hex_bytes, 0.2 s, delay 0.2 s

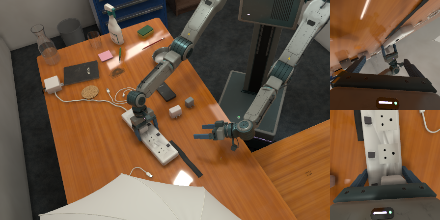R -194 1258 821, 15 95 -28, -80 -6 -60, 95. L 63 1193 773, -92 32 23, -37 -53 -76, 110. Camera 1282, -7 79 60, 100 9 0

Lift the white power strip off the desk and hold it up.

84A77272773A8416F03AD8008007FF800800800000
